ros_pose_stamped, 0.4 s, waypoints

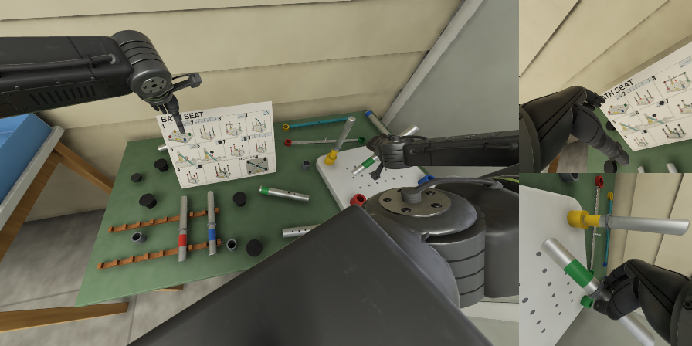R 262 -623 178, -17 -74 -65, 99 -12 -13, 18, tips 12 23 104, 16 54 105, 3 53 105, -11 53 102, -23 50 92. L 568 -31 343, 0 0 -100, -100 0 0, 81, tips 13 10 103, 18 -89 104, 3 -90 105, -11 -90 102, -24 -88 86. Base. Camera 115 -37 652, 49 -28 -82, -49 -87 0
right_pose: {position: {x: 0.2616, y: -0.6233, z: 0.1783}, orientation: {x: 0.662, y: 0.622, z: -0.348, w: 0.232}}
right_gripper: {position: 0.0182}
right_thumb: {thumb_x: 0.0123, thumb_y: 0.0229, thumb_z: 0.1040}
right_index: {index_x: 0.0164, index_y: 0.0540, index_z: 0.1048}
right_middle: {middle_x: 0.0031, middle_y: 0.0534, middle_z: 0.1051}
right_ring: {ring_x: -0.0110, ring_y: 0.0531, ring_z: 0.1017}
right_little: {little_x: -0.0234, little_y: 0.0503, little_z: 0.0919}
left_pose: {position: {x: 0.5677, y: -0.0311, z: 0.3433}, orientation: {x: 0.707, y: -0.707, z: -0.002, w: 0.000}}
left_gripper: {position: 0.0806}
left_thumb: {thumb_x: 0.0127, thumb_y: 0.0103, thumb_z: 0.1033}
left_index: {index_x: 0.0177, index_y: -0.0891, index_z: 0.1042}
left_middle: {middle_x: 0.0033, middle_y: -0.0896, middle_z: 0.1052}
left_ring: {ring_x: -0.0105, ring_y: -0.0901, ring_z: 0.1021}
left_little: {little_x: -0.0237, little_y: -0.0879, little_z: 0.0857}
base: {forward: 0.0000, left: 0.0000, turn_left: 0.000}

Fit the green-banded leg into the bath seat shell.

right_pose: {position: {x: 0.2334, y: -0.7735, z: 0.2544}, orientation: {x: 0.616, y: 0.526, z: -0.485, w: 0.329}}
right_gripper: {position: 0.0033}
right_thumb: {thumb_x: 0.0113, thumb_y: 0.0503, thumb_z: 0.0922}
right_index: {index_x: 0.0166, index_y: 0.0388, index_z: 0.0992}
right_middle: {middle_x: 0.0034, middle_y: 0.0452, middle_z: 0.1021}
right_ring: {ring_x: -0.0101, ring_y: 0.0479, ring_z: 0.1007}
right_little: {little_x: -0.0234, little_y: 0.0502, little_z: 0.0919}
left_pose: {position: {x: 0.5678, y: -0.0308, z: 0.3433}, orientation: {x: 0.707, y: -0.707, z: -0.002, w: 0.000}}
base: {forward: -0.0001, left: 0.0001, turn_left: 0.000}
